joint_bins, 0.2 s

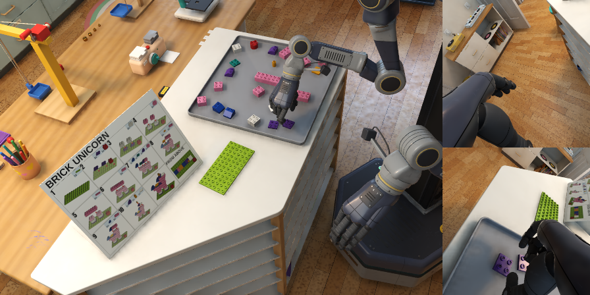R joints 74 -11 -36 117 27 -92 -61, 355 -263 45, 0 0 -100, 89 45 0, 27, tips 16 18 106, 16 76 107, 6 43 75, -10 40 66, -22 39 60. L joints 46 52 -52 107 35 -98 26, 516 232 235, 0 0 -100, -100 0 0, 96, tips 15 12 123, 21 -106 124, 4 -106 125, -13 -107 122, -28 -104 102. Torso joints 573. Base. Camera 909 553 1139, -22 -59 -78, -86 49 -14

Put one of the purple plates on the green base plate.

127 121 134 117 127 140 115 71 128 128 128 128 128 128 128 128 128 128 128 128 128 128 128 128 128 128 128 128 128 128 255 128 128 128 128 128 128 128 128 128 128 128 128 128 128 128 128 128 128 128
